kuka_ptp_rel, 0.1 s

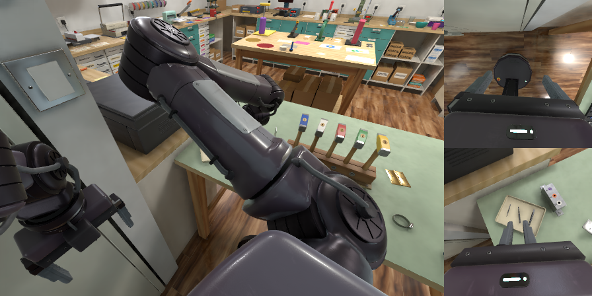R joints 116 -1 109 118 69 -22 -12, 423 -524 921, 58 -16 -80, -27 -96 0, 20. L joints 153 -2 -127 112 -30 46 -152, 374 -41 1000, 0 0 -100, 0 -100 0, 110. Torso joints 659. Camera 105 -69 1377, 44 -59 -67, -80 -60 0

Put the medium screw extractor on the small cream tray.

END
